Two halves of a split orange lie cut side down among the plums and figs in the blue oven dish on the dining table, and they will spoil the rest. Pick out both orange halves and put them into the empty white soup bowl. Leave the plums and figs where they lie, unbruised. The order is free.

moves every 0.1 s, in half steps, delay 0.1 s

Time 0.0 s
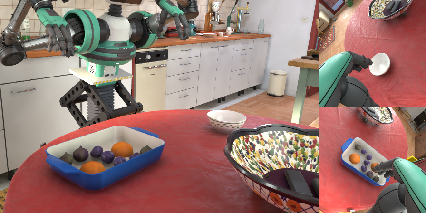C517 R420534524501600500577499436096t515488623i521606624m504606625r487607622l472604602e354544577 L513522579500600499423500564096t515512623i521394624m504394625r487393622l472396602e535496667

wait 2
Ri501500500r500489501l500498501
Ri502500500m501500500r500458494l502476507
Ri502500500m502500500r502437467l506446496
Rm502500500r503451448l507440468
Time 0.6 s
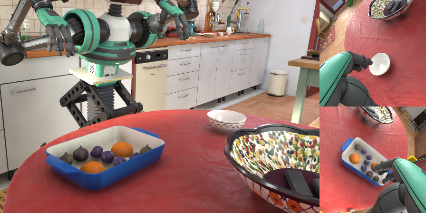C517 R419534524501600500577499436096t515488623i523605624m505606625r488561612l474575609e354544577 L513522579500600499423500563096t515512623i521394624m504394625r487393622l472396602e535496667

Rl505463455
Rl501490466
Rl500500486
Ri500498501r500500495l500501494
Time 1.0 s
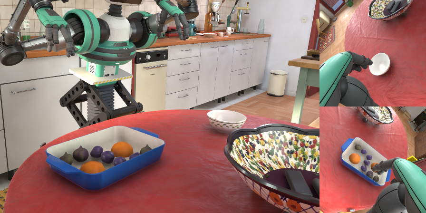C517 R419534524501600500577499436096t515488623i523606624m506606625r490540571l479538564e354544577 L513522579500600499423500563096t515512623i521394624m504394625r487393622l472396602e535496667

R504512495494502498500t500506501i500492501m500494500 L502498504
R509532485488502493500t500511501m500488500 L507496508
R515554474479504488500t500508501m500489500 L510494513
R517568468472508484500t500506500i501496500m500495500 L512494514
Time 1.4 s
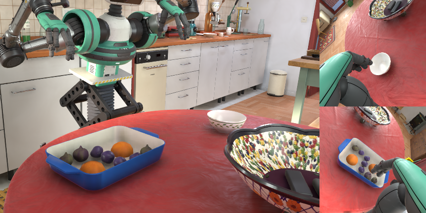C517 R421539521504600494576493435087t515496624i523598625m506597625r490540566l479539560e354547580 L514522580500600499423500563096t515512623i521394624m504394625r487393622l472396602e536496668

R521574466468510480500t500504501i500497500 L514492518
R525576461467512477500t500511501i500494501m500496500r500501498l500500498 L515490519
R527576455470514477500t500502500i500499500m500499500r500501500l501500500e497550559 L517490521
R529576446473516476500t500505500i500498500m500497500r500500499l500500499 L518490522
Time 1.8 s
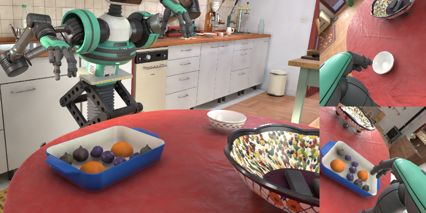C517 R427556511518593469566465433073t515505625i523592626m506593625r490540565l479539559e352561594 L517520584500600499423501563096t515512623i521394624m504394625r487393622l472396602e539496672

R535576439476518476500t500495499i500501499m500501500r500500501l500500501 L520488523
R542572429480520477500 L522488524
R547564420490522480500 L522490524
R552554414499524484500i500501500 L522490524
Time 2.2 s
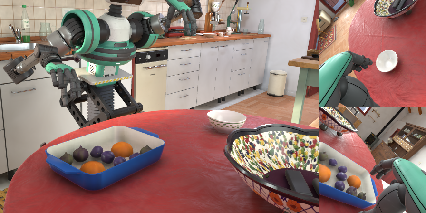C517 R435571496526585455550448430078t515501624i523593625m506593625r490540566l479539560e357569594 L522518590500600499423501563096t515512623i521394624m504394625r487393622l472396602e542496677

R556538409510524490500 L522488524e509492530
R557522407520526498500e569490402 L523488526e511494529
R551508411526526502500 L520488526
R545502419529524505500 L519490525
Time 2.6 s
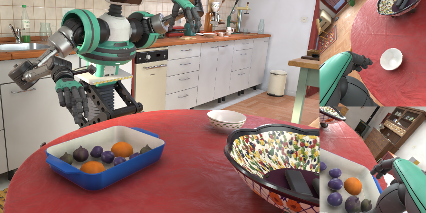C517 R447578478521590462535457417079t515500624i524594625m506593625r490540566l479539560e371567575 L526515595500600499423501563096t515512623i521394624m504394625r487393622l472396602e544496683

R538500428529522508500 L518490522
R527500435527520511500 L515490519
R523500437527520511500 L514492518
R529506436529518512500e626486451 L514492518
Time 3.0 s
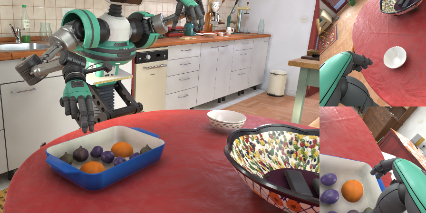C517 R453579466512597477526475407079t515500624i524594625m506593625r490540566l479539560e382559562 L529514599500600499423501563096t515512623i521394624m504394625r487393622l472396602e545496686

R534516440529518512500 L513492515
R531528453527514514500 L513494513
R520528468521512512500 L509496512
R508518486 L502496507
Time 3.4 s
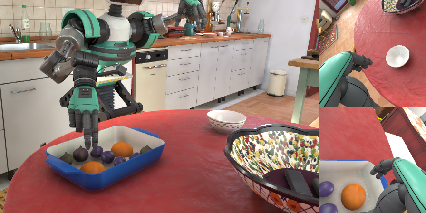C517 R459584456502600497517497401079t515500624i524594625m506593625r490540566l479539560e408554553 L532512601500600499423500563096t515512623i521394624m504394625r487393622l472396602e546497689

hold
R496500499 L497498500
hold
R500500500502500501500
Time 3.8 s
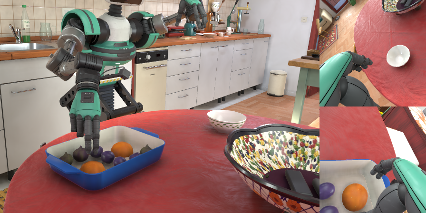C517 R460585455500600500515499401079t515500624i524594625m506593625r490540566l479539560e414551552 L532512602500600499423500563096t515512623i521394624m504394625r487393622l472396602e547497690

hold
hold
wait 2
R499496502
L499498502
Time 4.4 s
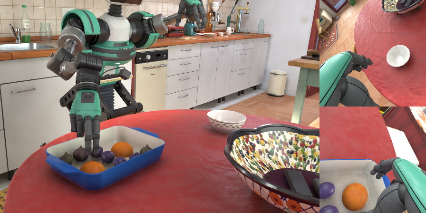C517 R460585455500600500515500401079t515500624i524594625m506593625r490540566l479539560e415551552 L532512602500600500423500563096t515512623i521394624m504394625r487393622l472396602e547497690

hold
hold
hold
R500522497 L500500500
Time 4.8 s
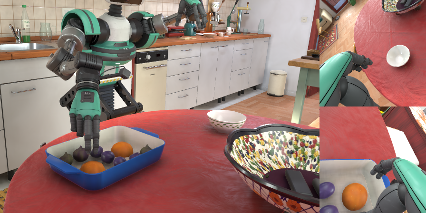C517 R460585455500600500515500401079t515500624i524594625m506593625r490540566l479539560e415551552 L532512602500600499423500563096t515512623i521394624m504394625r487393622l472396602e546497690

R499548494
R499574492
R499582494
R500566497
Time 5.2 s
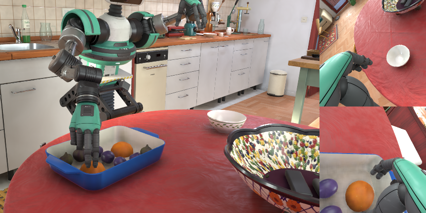C517 R460596453500600501515501401079t515500624i524594625m506593625r490540566l479539560e416552553 L532512602500600499423500563096t515512623i521394624m504394625r487393622l472396602e546497690

R500542500
R500518500
hold
hold
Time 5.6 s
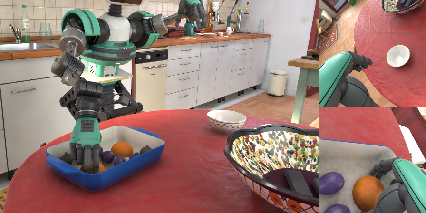C517 R460604453500600500515500401079t515500624i524594625m506593625r490540566l479539560e418554554 L532512602500600499423500563096t515512623i521394624m504394625r487393622l472396602e546497690

Rt500504500i500496500m500497500
Rt500506500i500494500m500495500
Rt500506500i500494500m500495500
Rt500506500i500494500m500495500
Rt500505500i500494500m500495500
Rt500501500i500499500m501500500
Rt500506500i500498500m500498499r500500499l500500499
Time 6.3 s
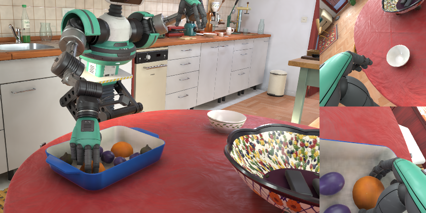C517 R460604453500600500515500401066t515506624i524586625m506588625r490540566l479539560e418554554 L532512602500600500423500563096t515512623i521394624m504394625r487393622l472396602e546497690

Rt500511500i500496500m500497499r500500497l501500497
R499494502t501513500i500494500m500495499
R499474502m500495500r500500497l501501497
R500448500t501512500i499492500m500493500r500500497l501500497
R506418505498498499500r500500497l500500498
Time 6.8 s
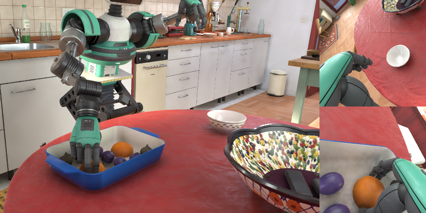C517 R460601453500600500515500401063t515508624i524586625m506587625r490540563l479540556e417554553 L532512602500600500423500563096t515512623i521394624m504394625r487393622l472396602e546497690

R516402515500496497500r500500497l500500498
R537410537502492497500
R557428554502488497500i500494500r500501497l500501498
R571458568502484494500
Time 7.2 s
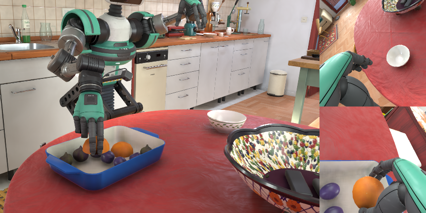C517 R464585457501600500518500402062t515508625i524585625m506586625r491540560l479540554e415552552 L532512602500600500423500563096t515512623i521394624m504394625r487393622l472396602e546497690

R579478574502484494500e497518508
R582494577504484495500r499501498l500501499
R582498577505482494500
R584502578503480492500
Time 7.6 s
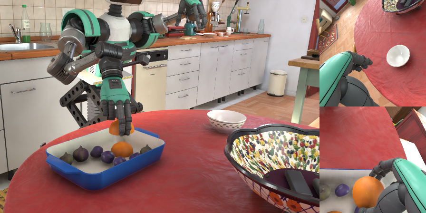C517 R482578473505600502530500405062t515508625i524585625m506586625r490542557l478541552e416557555 L532512602500600500423500563096t515512623i521394624m504394625r487393622l472396602e546497690

R584500578503480492500t501512499r500502499l500501499
R582500577503480492500
R582498577503480492500
R581500578503478492500
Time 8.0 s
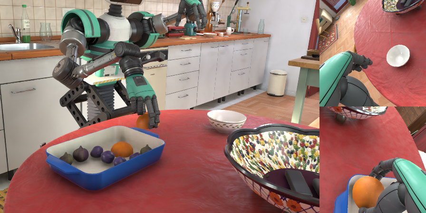C517 R500579490510599505544500410062t516509624i524585625m506586625r490543556l478542551e421561557 L532512602500600500423500563096t515512623i521394624m504394625r487393622l472396602e546497690

R582500577505478491500
R582500577505480491500
R581498575502480491500
R581498575502478491500
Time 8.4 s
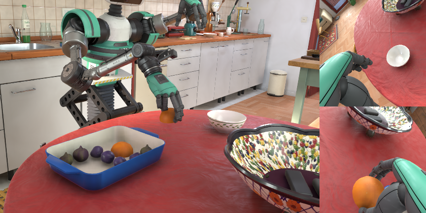C517 R517579506515598509557499418062t516509624i524585625m506586625r490543556l478542551e428564561 L532512602500600500423500563096t515512623i521394624m504394625r487393622l472396602e546497690

R581498575502478491500
R581498575503480492500
R582498577503482492500
R584498575503482492500e547494518
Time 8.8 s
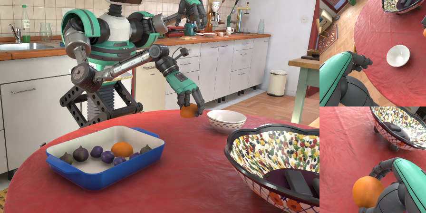C517 R532579520518598513567497426062t516509624i524585625m506586625r490543556l478542551e435565564 L532512602500600500423500563096t515512623i521394624m504394625r487393622l472396602e546497690

R582500577501482493500
R581498575501482493500
R582500577502484494500
R582506574502486494500e549482525
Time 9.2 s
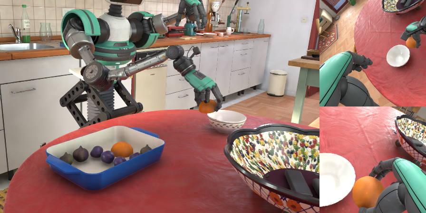C517 R550579537521596516576495436062t516509624i524585625m506586625r490543556l478542551e446564569 L532512602500600500423500563096t515512623i521394624m504394625r487393622l472396602e546497690

R578512573502486494500e541478519
R558522555502490494500
R539528535501494496500
R518520516
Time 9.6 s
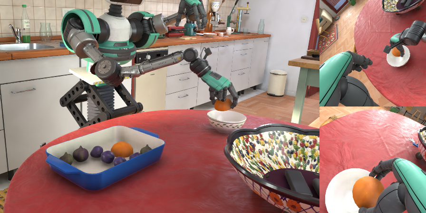C517 R567582552522595520582493444062t516509624i524585625m506586625r490543556l478542551e456561575 L532512602500600500423500563096t515512623i521394624m504394625r487393622l472396602e546497690

hold
hold
hold
R506518502
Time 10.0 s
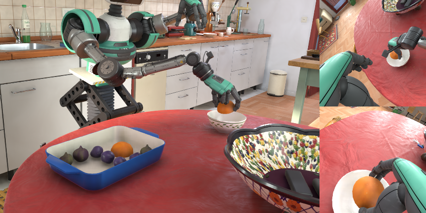C517 R569584553523595520583492444062t516509624i524585625m506586625r490543556l478542551e456561575 L532512602500600500423500563096t515512623i521394624m504394625r487393622l472396602e546497690

R515540504
R518560506
R515566507
R508556506
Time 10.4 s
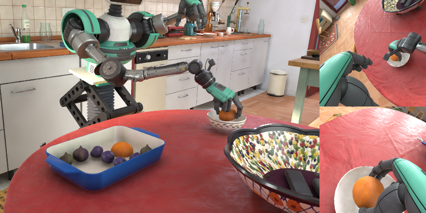C517 R571594554523595520583492444062t516509624i524585625m506586625r490543556l478542551e458562577 L532512602500600500423500563096t515512623i521394624m504394625r487393622l472396602e546497690

R505534504
R502514501
hold
hold
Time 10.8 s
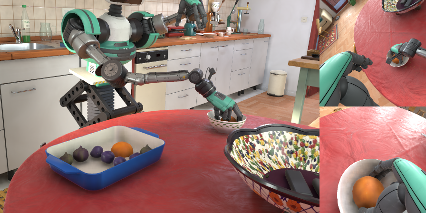C517 R572600555523595520583492444062t516509624i524585625m506586625r490543556l478542551e459563580 L532512602500600499423500563096t515512623i521394624m504394625r487393622l472396602e546497690

hold
R500498500500498500500t500509500i499495500m500496500
R500496500t500503500i500498500m500499500
R500492500t500499500i500501500m500501500
R498486499t500499500m500501500
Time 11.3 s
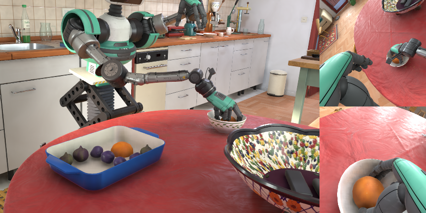C517 R572600555523595521583492445064t515508624i524585625m506586626r490543556l478542551e459563580 L532512602500600500423500563096t515512623i521394624m504394625r487393622l472396602e546497690

R495468496t500499500i500502500m500502500
R491446493t500498500i500503500m500503500
R477426484499504502500t500493500i500507500m500507500r500498504l501498503
R462414473498506503500i500506500m500505500l500499503
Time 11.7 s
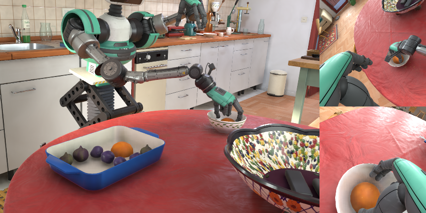C517 R572594554523595520583492445067t515506624i524588625m506589626r490543556l478542551e458562578 L532512602500600499423500563096t515512623i521394624m504394625r487393622l472396602e546497690

R439426458499506504500r500498507l501498505
R422448447498508506500r500500504l500499503e449500455
R410474440497510508500r500500504
R405488436495510509500r500500502l500500502
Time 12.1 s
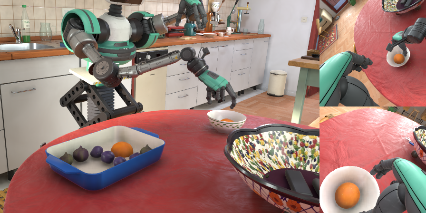C517 R560579546522596518580493441079t515500624i524593625m506593626r490541562l479540556e451561571 L532512602500600499423500563096t515512623i521394624m504394625r487393622l472396602e546497690

R405498436497512510500r500500502
R405500436497512510500r500500502
R405500436495512509500l500500502
R405500436495512509500r500499501
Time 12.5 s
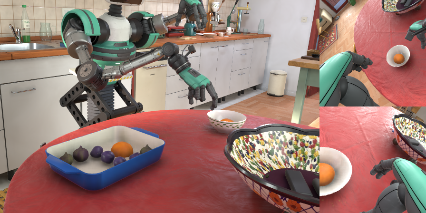C517 R538577530517598512575496434079t515500624i524593625m506593626r490541565l478540558e434564562 L532512602500600499423500563096t515512623i521394624m504394625r487393622l472396602e546497690

R405500436495514509500
R405500436495514509500l501499501
R407500438495514509500e436490481
R407500438497512510500
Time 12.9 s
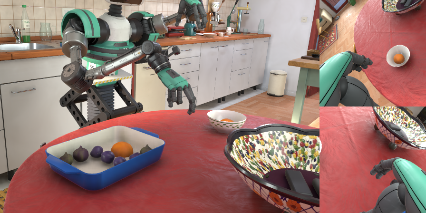C517 R517577517512599507568497426079t515500624i524593625m506593626r490540566l479539560e420564559 L532512602500600499423500563096t515512623i521394624m504394625r487393622l472396602e546497690

R407500438495512509500
R406500435495512509500
R408502436495512509500
R408508436495512509500
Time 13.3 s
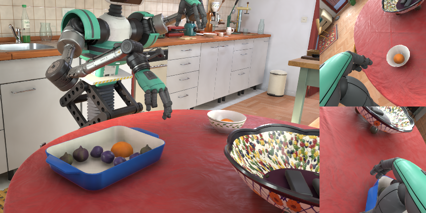C517 R500578505507600504562499421079t515500624i524593625m506593626r490540566l479539560e410562557 L532512602500600499423500563096t515512623i521394624m504394625r487393622l472396602e546497690

R408518439497510508500
R415530444498508506500
R439540458496506505500
R466544476498506503500
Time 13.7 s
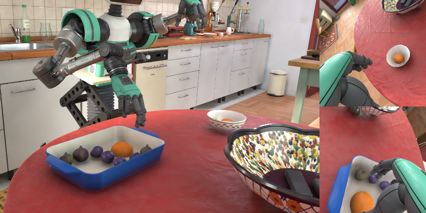C517 R480581492502600501556500417079t515500624i524593625m506593626r490540566l479539560e399560557 L532512602500600499423500563096t515512623i521394624m504394625r487393622l472396602e546497690

R486528492
R496510499
hold
hold
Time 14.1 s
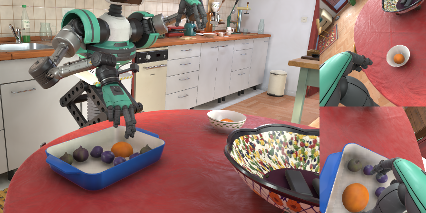C517 R476588489500600500554500416079t515500624i524593625m506593626r490540566l479539560e396561558 L532512602500600500423500563096t515512623i521394624m504394625r487393622l472396602e546497690

R501520498
R501544496
R500566497
R501570498
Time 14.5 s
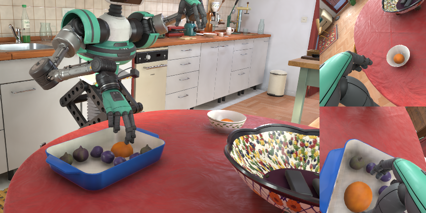C517 R476594488500600500554500416079t515500624i524593625m506593626r490540566l479539560e396562558 L532512602500600499423500563096t515512623i521394624m504394625r487393622l472396602e546497690

R500558500
R500536500
R500516500
hold
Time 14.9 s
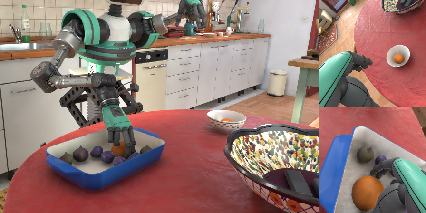C517 R476604488500600500554500416079t515500624i524593625m506593625r490540566l479539560e396566561 L532512602500600499423500563096t515512623i521394624m504394625r487393622l472396602e546497690

Rm500501500
hold
Rt500503500i500497500m500497500
R499502502t500505500i500495500m500495500
Rt500505500i500495500
Rt500505500i500495500m500495500
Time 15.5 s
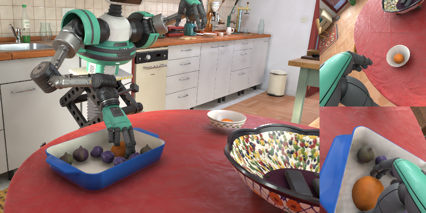C517 R476604488501600500553499416074t515502624i524591625m506592625r490540566l479539560e396566561 L532512602500600499423500563096t515512623i521394624m504394625r487393622l472396602e546497690

Rt500505500i500495500m500495500
Rt500505500i500495500m500495500
Rt499500500i499500500m500495500
Rm500495500
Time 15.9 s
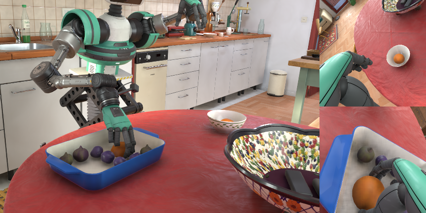C517 R476604488501600500554499416067t515504624i523587625m506586625r490540566l479539560e396566561 L532512602500600499423500563096t515512623i521394624m504394625r487393622l472396602e546497690

Rt500505500i500498500m500499500l500500499
Rt501511500i500495500m500498500r500500498l500501498
R499498502t501514500i500493500m500496500r500500497l501500497
R500480500m500495500r500500497l501500497
R500454500t500512500i500492500m500493500r500500497l501500497
R506420502500498500500r500500497e501472483
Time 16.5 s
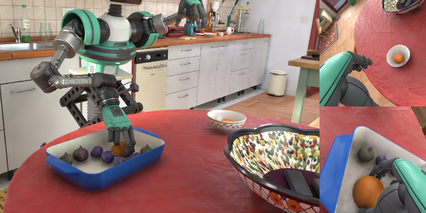C517 R476603488500600500554500416064t515507624i524586625m506586625r490540563l479539557e396565561 L532512602500600500423500563096t515512623i521394624m504394625r487393622l472396602e546497690

R514402511501496498500r500500497l500500498
R533406526502494497500t501512499i499494500m500494499r500500497l500500498
R555424540504492495500
R575452550505490494500r500501498l500501498
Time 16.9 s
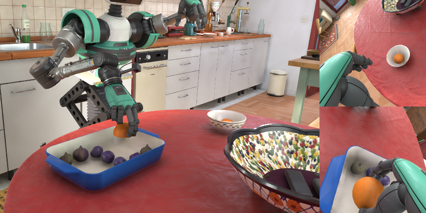C517 R479585490502600501556500417062t515508625i524584626m506585625r490540560l479539554e398560557 L532512602500600499423500563096t515512623i521394624m504394625r487393622l472396602e546497690

R584474558503490492500
R589488561503488492500
R589494561505488491500r499501498l500501499
R589498561506488492500
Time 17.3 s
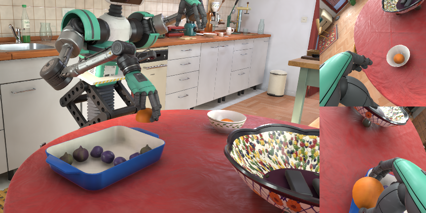C517 R497578502506600504562499421062t515508624i524584626m506585625r491541558l479540552e408562557 L532512602500600500423500563096t515512623i521394624m504394625r487393622l472396602e546497690

R589500561505486491500
R589500561505486491500r500502499l500501499
R588500563506486489500
R589498561506486489500
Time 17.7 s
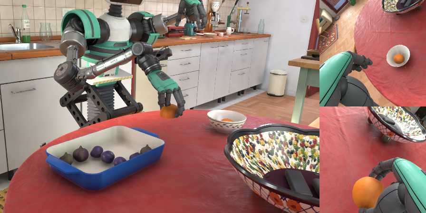C517 R516579515511599508569498428062t515508624i524584626m506585625r490542556l478541551e421564559 L532512602500600500423500563096t515512623i521394624m504394625r487393622l472396602e546497690

R587500560505486491500
R587498560505486491500
R589498561505488491500
R589500561505488491500
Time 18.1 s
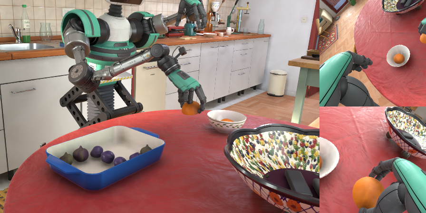C517 R535579528517598514576496435062t515508624i524584626m506585625r490543556l478542551e433565563 L532512602500600500423500563096t515512623i521394624m504394625r487393622l472396602e546497690

R589502561505488491500
R587506560503490492500e558486527
R583512557503492492500e554484529
R564520545502494494500
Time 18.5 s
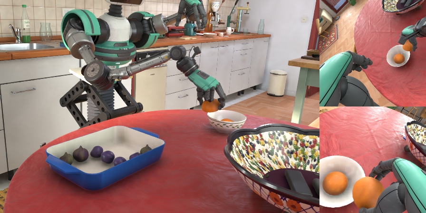C517 R554579542521596519581494442062t515508624i524584626m506585625r490543556l478542551e447563568 L532512602500600500423500563096t515512623i521394624m504394625r487393622l472396602e546497690

R541526529501496496500
R517520513
R505508504
hold
